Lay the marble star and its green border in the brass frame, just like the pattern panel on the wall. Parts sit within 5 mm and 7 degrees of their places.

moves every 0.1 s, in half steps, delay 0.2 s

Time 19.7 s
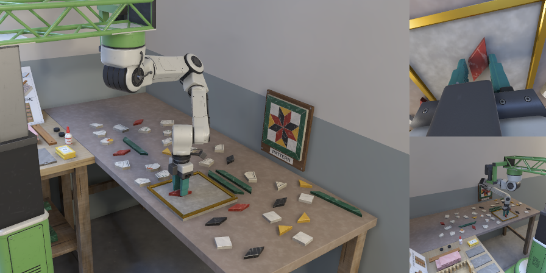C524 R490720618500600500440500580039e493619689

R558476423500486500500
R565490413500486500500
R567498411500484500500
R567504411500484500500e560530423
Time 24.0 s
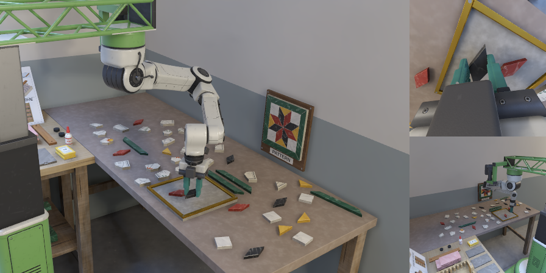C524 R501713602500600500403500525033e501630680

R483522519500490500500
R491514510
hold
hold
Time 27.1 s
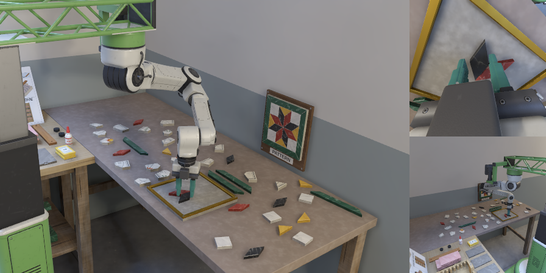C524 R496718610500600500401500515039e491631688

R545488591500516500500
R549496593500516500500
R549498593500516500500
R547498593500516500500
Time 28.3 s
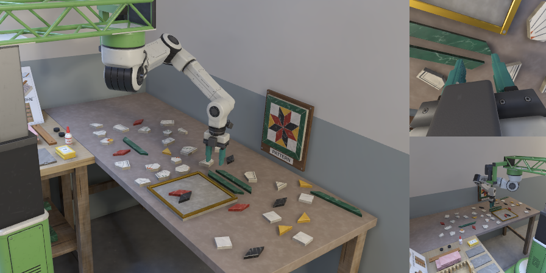C524 R525711666499600500411499546048e469604702

R547502593500516500500
R547506593502516500500
R543514586502514498500
R538520574500512498500e522534491
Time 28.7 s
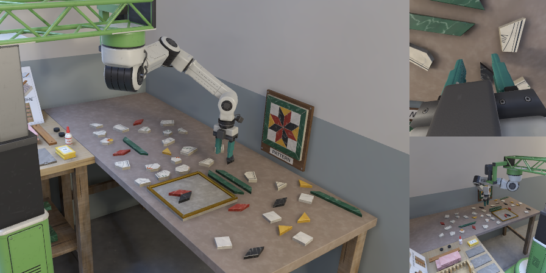C524 R535712686499600500417500556048e468607702

R529524556500510500500e525530489
R522526537502508500500e517534491
R511522521502506500500e512526493
hold
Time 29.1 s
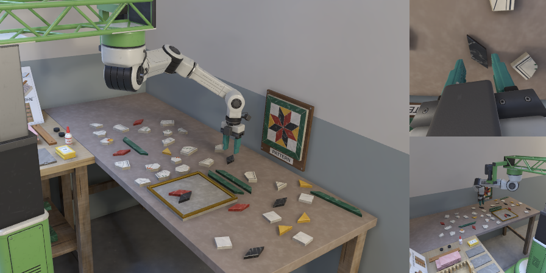C524 R543716702500600499423500563048e472615700

hold
hold
hold
hold
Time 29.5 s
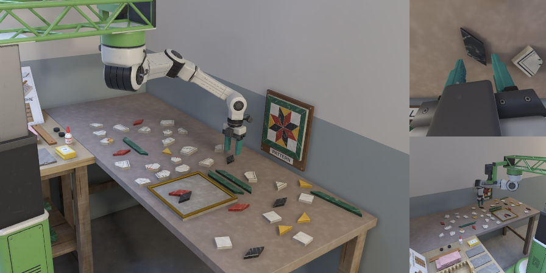C524 R545719705499600500424499565048e474618699

R498514496500502498500
R498528494500504498500
R498532494
R500524498
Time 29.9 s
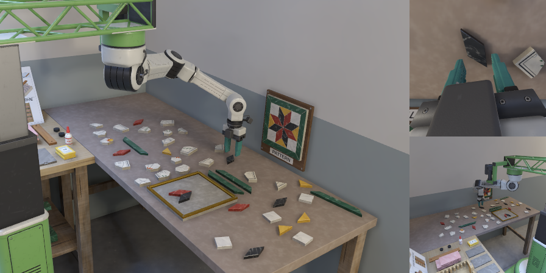C524 R544720704500600500425500566048e473619699

R500516498
R502508498500500500460
R500504498500500500460
R498502500500500500460
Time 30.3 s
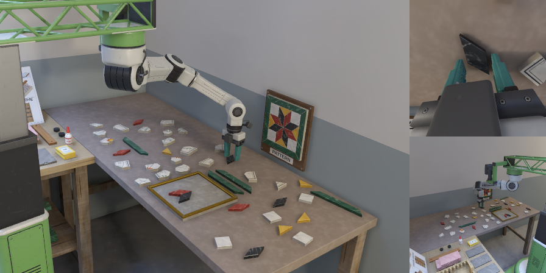C524 R545725704500600500426500567048e474623698

R498500502
hold
R500498500500500500460
R498500500500500500466
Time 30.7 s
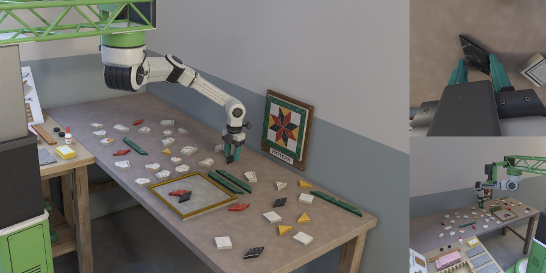C524 R544726704500600500426500567034e474624698

hold
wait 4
R500478498
R498458496500496500500e491466510
R489444483500484500500e487450513
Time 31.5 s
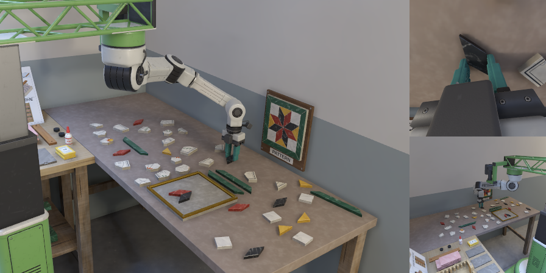C524 R544725704500600500426500567033e474623699

R476446467500474500500e477444515
R463456450500468500500e469448514
R451470435498464502500e473454511
R446484427498462502500e476460509
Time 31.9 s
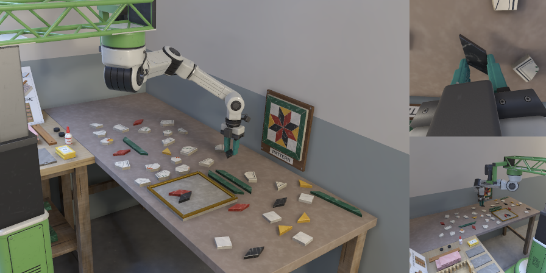C524 R541714699501600501417500556033e469612702

R446492425500462500500e482468505
R444500425500464500500e486478503
R446496425498464500500e490478501
R446500425498462500500e496482500
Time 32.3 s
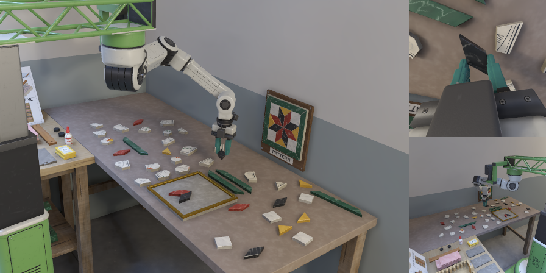C524 R531712686500600501406500535033e465606703

R446500425500462502500e500484500
R446498425500462502500e504492498
R446500425500462500500e504500498
R446500425500462500500e506506498
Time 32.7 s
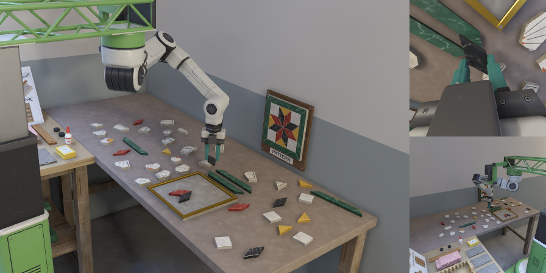C524 R518711668500600501400500505033e464601703

R446498425500462500500e504514500
R446500425498462502500e504524500
R444502427498464502500
R446508427500464500500
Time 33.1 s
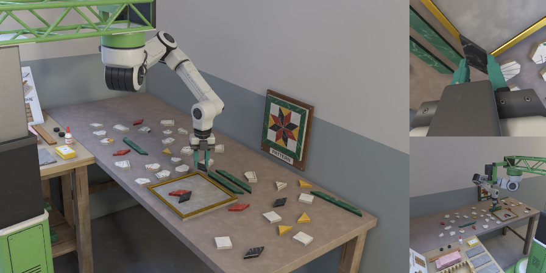C524 R506712652500600501403501477033e465604703

R448512427502462500500
R455518436500466500500
R463522448500472500500
R472522464500480502500
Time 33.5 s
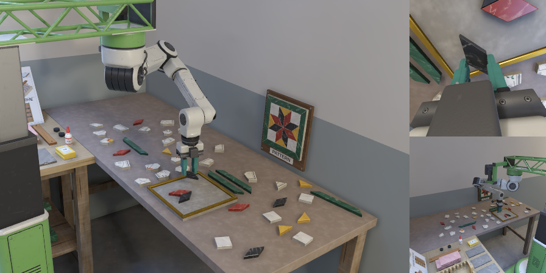C524 R496713639500600501411500455033e466613703

R483520477500486502500
R493512490500492500500
hold
hold
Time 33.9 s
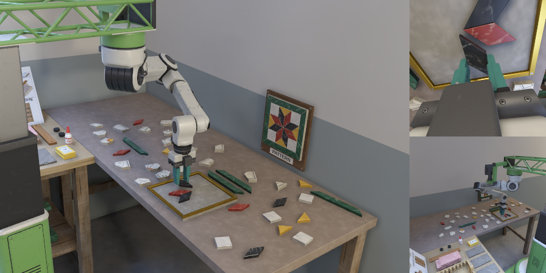C524 R490718630500600500419500441033e466625701

hold
R500500500
R498504500
R498506500
R500508500
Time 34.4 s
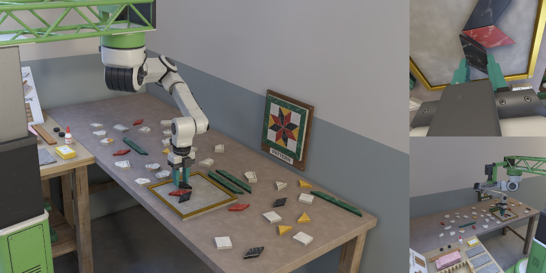C524 R490719630500600501420500440033e466626701

R500508500
R498508498
R498506496
R500506496
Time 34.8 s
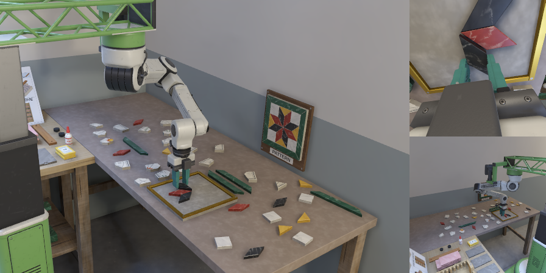C524 R490720630500600501420500440033e465627701

R500508498
R500508498
hold
R500500500
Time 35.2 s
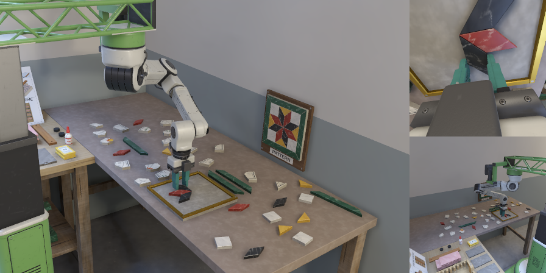C524 R490722629500600501420500440033e466628700

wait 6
R500500500500500500510
R500500500500500500506
hold
hold
hold
hold
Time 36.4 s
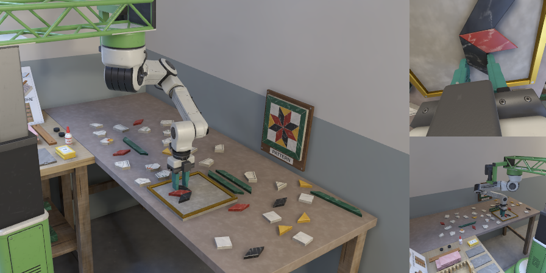C524 R490723629500600500420500440038e466629700

R498490500
R498472502500498500500
R498468504500496500500e480492507
R498480502e452528505
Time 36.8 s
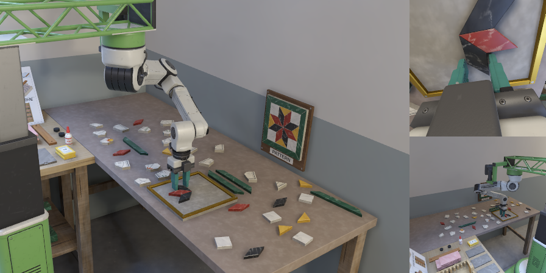C524 R490722629500600500420500440039e466628700

Re434558499
Re428570490
Re429572484
Re431574478
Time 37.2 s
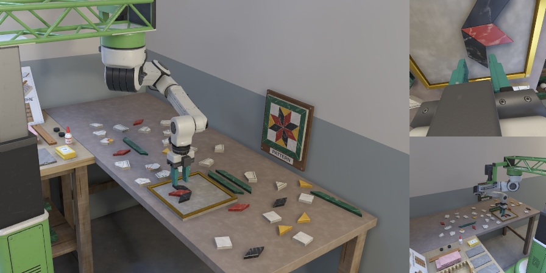C524 R489717630500600500421500439039e453636701

Re435572473
Re438570465
Re440570459
R496498502500498500508e442564457
